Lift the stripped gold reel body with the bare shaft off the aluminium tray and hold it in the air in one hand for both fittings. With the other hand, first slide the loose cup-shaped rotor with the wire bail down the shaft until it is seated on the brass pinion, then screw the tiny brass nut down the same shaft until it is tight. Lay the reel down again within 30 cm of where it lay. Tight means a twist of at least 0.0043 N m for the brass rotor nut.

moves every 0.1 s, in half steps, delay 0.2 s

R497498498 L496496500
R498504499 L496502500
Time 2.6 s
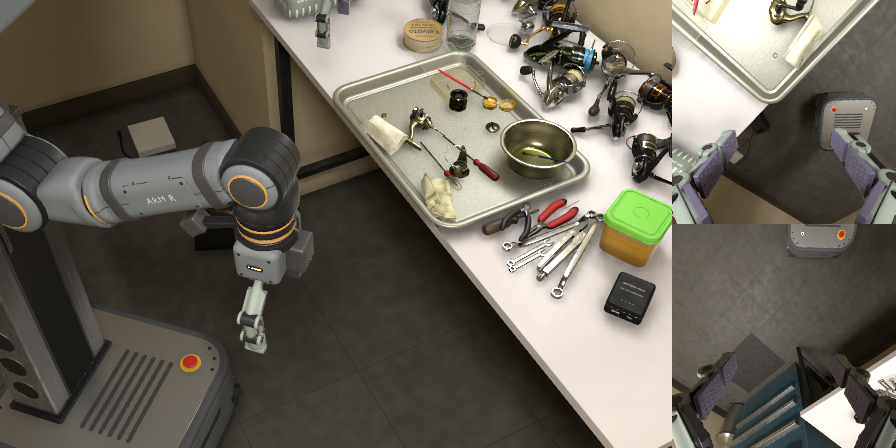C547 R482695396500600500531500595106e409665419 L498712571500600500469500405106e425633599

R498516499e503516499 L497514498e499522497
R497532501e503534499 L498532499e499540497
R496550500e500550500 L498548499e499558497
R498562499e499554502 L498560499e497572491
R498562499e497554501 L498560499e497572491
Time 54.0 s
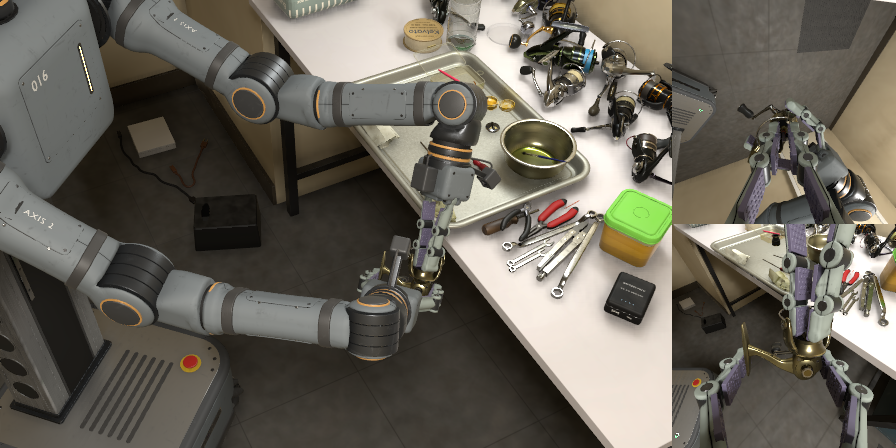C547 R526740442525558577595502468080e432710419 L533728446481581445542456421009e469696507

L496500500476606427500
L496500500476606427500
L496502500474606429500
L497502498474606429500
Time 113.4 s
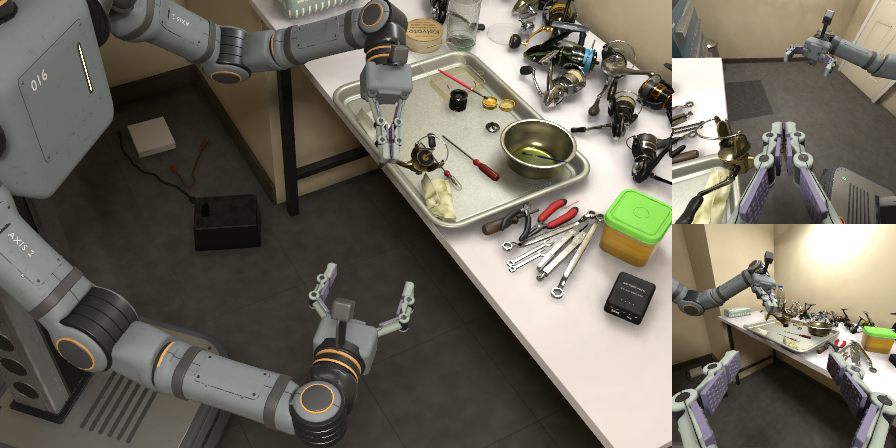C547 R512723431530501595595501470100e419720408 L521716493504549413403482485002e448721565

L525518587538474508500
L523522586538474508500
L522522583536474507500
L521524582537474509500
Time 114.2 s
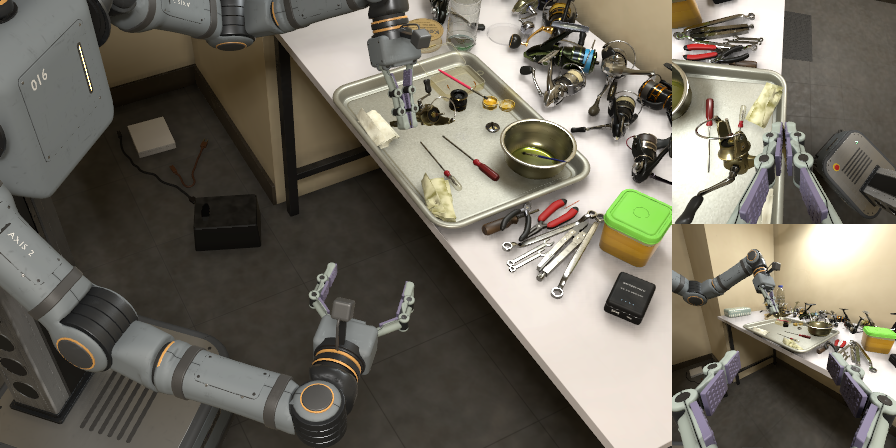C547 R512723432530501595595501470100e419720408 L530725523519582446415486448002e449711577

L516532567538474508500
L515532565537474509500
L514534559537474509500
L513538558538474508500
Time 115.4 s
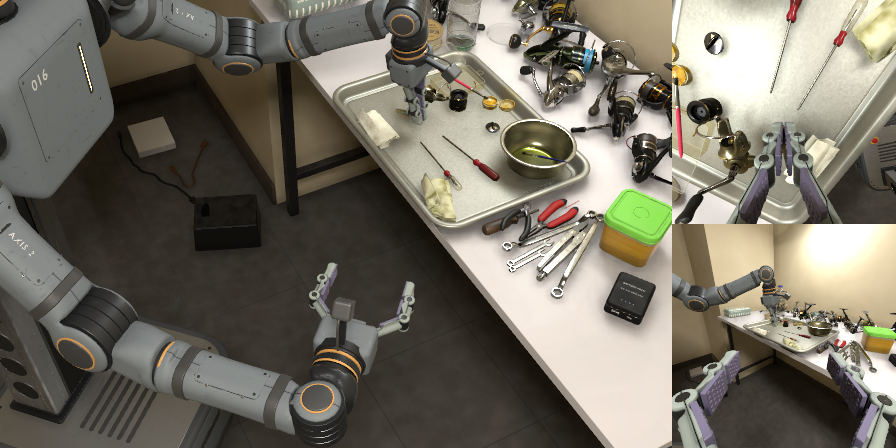C547 R512723432530501595595501470100e419720408 L538748554516599504442512420002e453716565

L498498499
hold
hold
L497498498
L497502498
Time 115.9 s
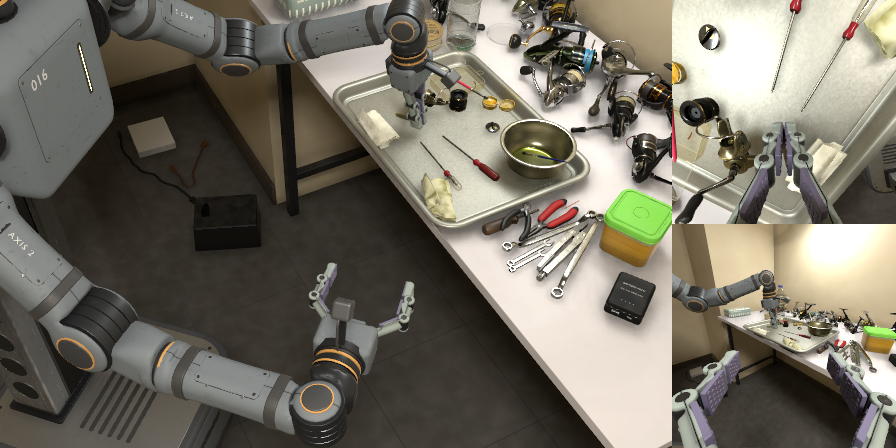C547 R512723431530501595595501470100e419720408 L539751554516599504442513420002e452717566

L497508498
L497510501
L497512501
L497510501
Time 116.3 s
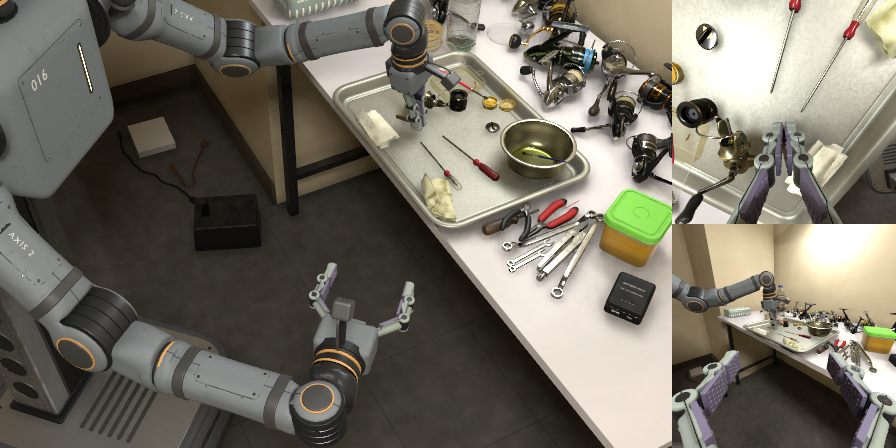C547 R512723432530501595595501470100e419720408 L539752554516599504442513420002e452717565

L497510498
L497510498
L497510498
L497506501
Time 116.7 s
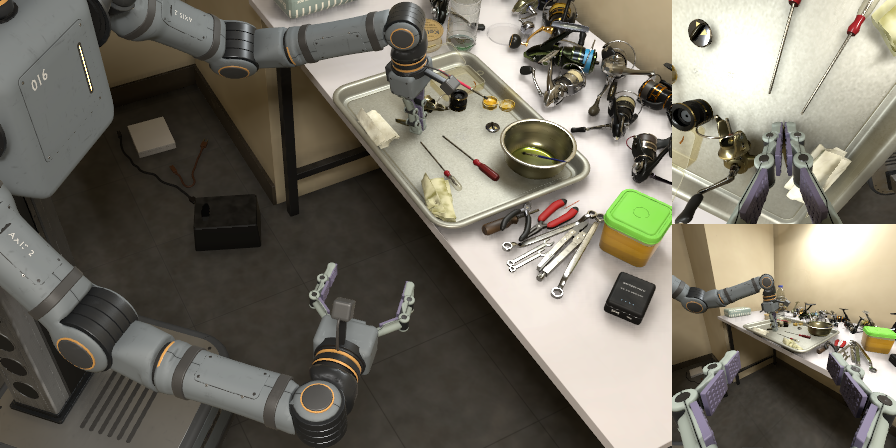C547 R512723432530501595595501470100e419720408 L539754554516599504442513420002e451718565

L497502501
hold
L498496499
hold
L498496499
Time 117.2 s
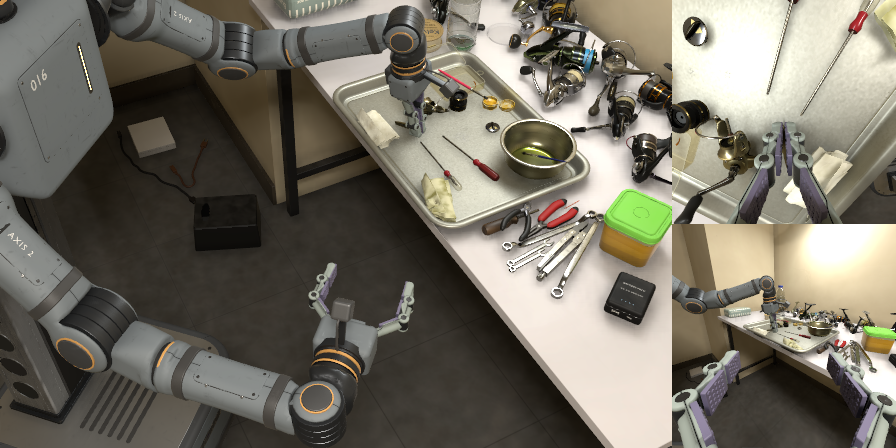C547 R512723431530501595595501470100e419720408 L539755554517599504442513420002e451718565

hold
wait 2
L497498501500500500516
hold
hold
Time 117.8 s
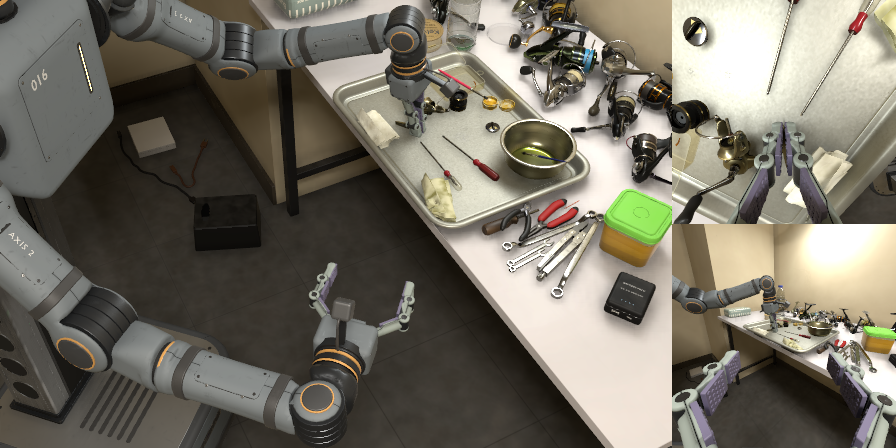C547 R512723432530501595595501470100e419720408 L539755554516599504442513420002e451718565

hold
L497494498
L494472498
L492446497
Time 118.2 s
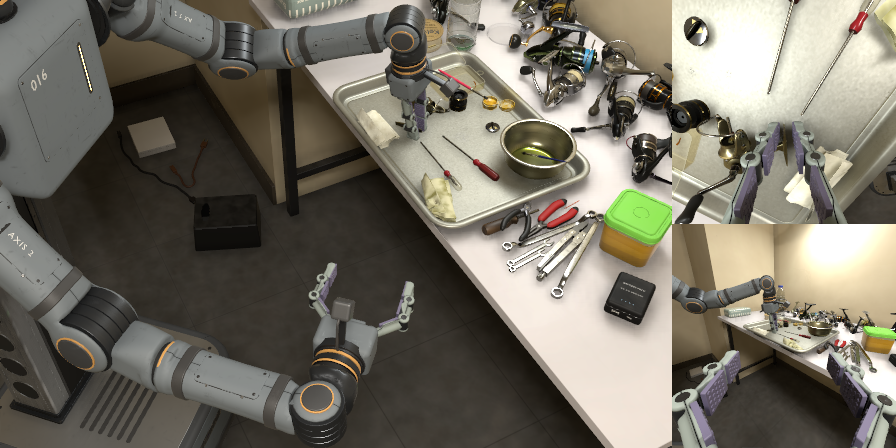C547 R512723431530501595595501470100e419720408 L539755554516599504442513420021e451718565

L491420499
L489406498
L489394498
L491396496
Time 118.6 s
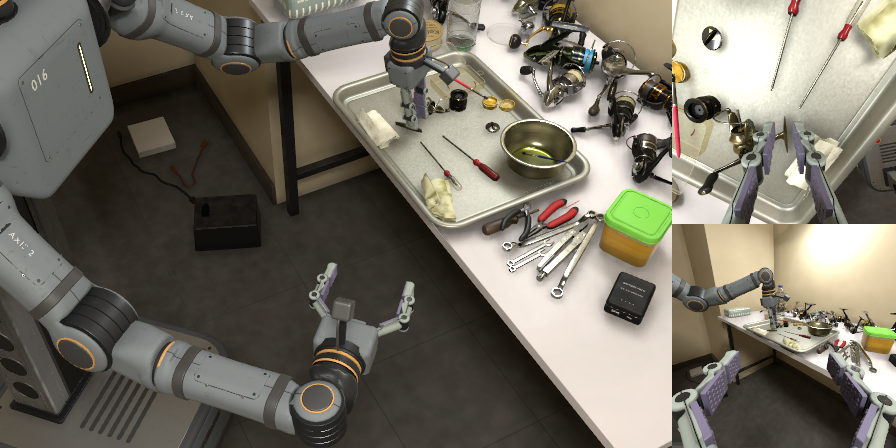C547 R512723432530501595595501470100e419720408 L538746554516599504442513420022e452717566

L494428498
L496464500
hold
hold
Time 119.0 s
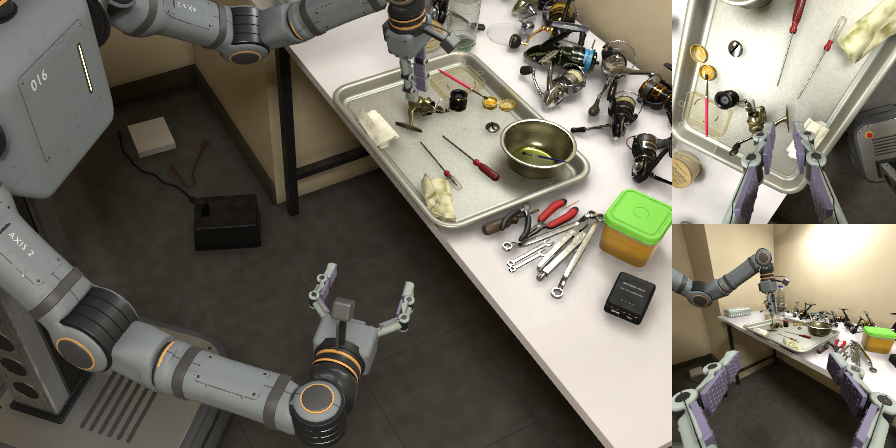C547 R512723431530501595595501470100e419720408 L536731554516599504442513420022e456711568

hold
hold
hold
hold
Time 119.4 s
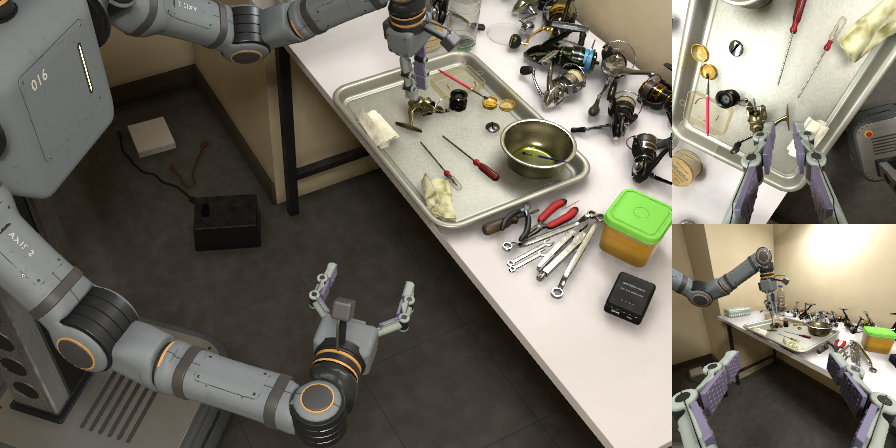C547 R512723432530501595595501470101e419720408 L537731554516599504442513420022e456711568

hold
hold
hold
hold
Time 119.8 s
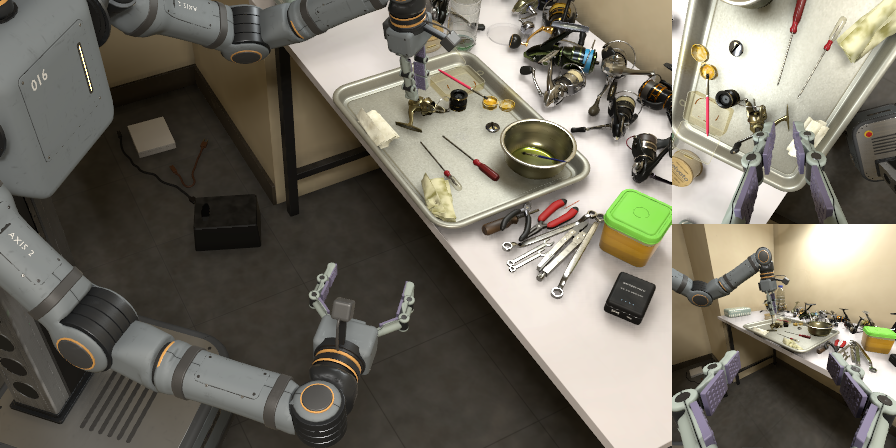C547 R512723432530501595595501470100e419720408 L537731554516599504442513420022e456711567

hold
hold
hold
hold
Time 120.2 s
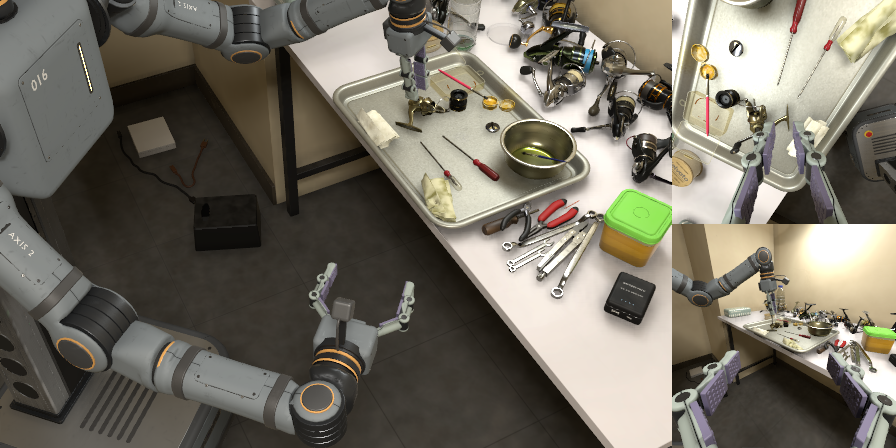C547 R512723432530501595595501470100e419720408 L537731554516599504442513420022e456711567

done
